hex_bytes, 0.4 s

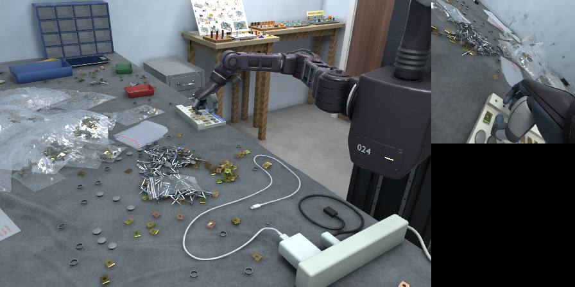R -33 468 1140, 1 100 0, -94 1 -35, 13, tips 14 21 91, 14 57 92, 6 37 62, -8 34 55, -18 34 49. Base. Camera 512, 0 45 89, 100 -1 0

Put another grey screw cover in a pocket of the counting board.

ADFBD67EB809803784D558008008008008008008008008008008008007FD7F3809800800800
